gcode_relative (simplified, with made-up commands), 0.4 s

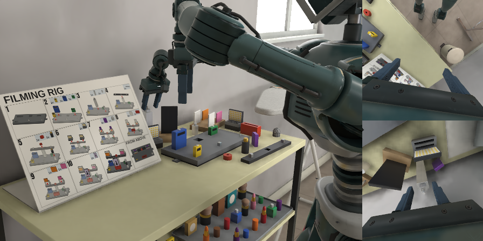R 622 -493 159, 27 -24 -93, 67 74 0, 48. L 416 -12 323, 0 0 -100, 0 100 0, 110. Base. Camera 296 927 534, 13 -95 -29, -99 -14 1

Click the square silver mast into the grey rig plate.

T1 G91 G1 X11.7 Y-10.4 Z-39.0 A-0.4 B-0.4 C0.0 S47.6
